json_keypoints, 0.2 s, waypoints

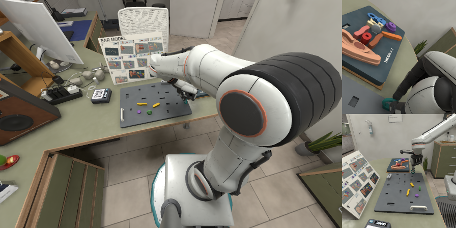R 497 62 67, 2 -6 -100, 18 -98 6, 0, tips 21 55 176, 23 79 178, 9 62 101, -14 57 91, -30 56 81. Camera 12 157 602, 56 0 -83, 0 -100 0
{"arm": {"points": [494.8, 68.9, 187.2, 494.9, 72.0, 66.8, 498.4, 52.4, 67.9], "thumb": [21.4, 54.5, 176.3], "index": [22.9, 79.0, 177.9], "middle": [8.6, 62.1, 101.2], "ring": [-14.0, 56.8, 90.5], "little": [-29.9, 55.9, 81.2]}}

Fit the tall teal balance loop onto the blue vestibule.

{"arm": {"points": [495.4, 69.0, 194.5, 495.5, 72.2, 74.2, 499.0, 52.6, 75.3], "thumb": [22.2, 63.7, 173.5], "index": [23.7, 70.6, 175.3], "middle": [8.6, 62.2, 97.2], "ring": [-14.0, 56.8, 86.5], "little": [-28.9, 56.9, 77.6]}}
